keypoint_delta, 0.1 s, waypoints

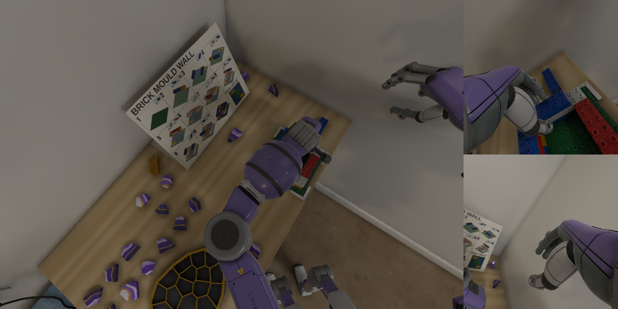R 321 370 260, -25 82 52, -35 -58 74, 39, tips 15 20 124, 24 74 125, 6 74 126, -10 40 66. L 233 678 304, 1 100 0, -56 1 -83, 39, tips 15 -19 125, 24 -73 126, 6 -73 126, -10 -42 60. Base. Camera 769, -2 94 35, 100 2 0

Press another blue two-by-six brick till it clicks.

R500499501503503494498498501t500500500i500501500m500501501r500501499 L494508490502499503497500496t500499500i500500500m500500500r500501505 B500500500
